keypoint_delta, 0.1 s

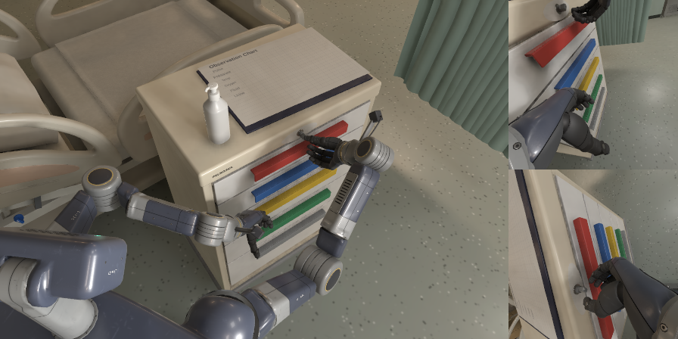R 150 784 720, -81 19 55, 41 86 32, 29, tips 15 25 124, 21 69 126, 4 69 125, -13 69 122, -28 71 109. L 9 957 504, 34 93 -14, -35 -2 -94, 84, tips 14 3 125, 21 -96 125, 4 -97 125, -12 -97 122, -28 -97 106. Camera 1165, -1 78 62, 100 2 0

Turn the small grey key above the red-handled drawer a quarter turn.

R518500474501500500500500500t500500500i500500500m500500500r500499500l500500500 L500500500501500504498500495t500499500i500500501m500500500r500500500l500500500
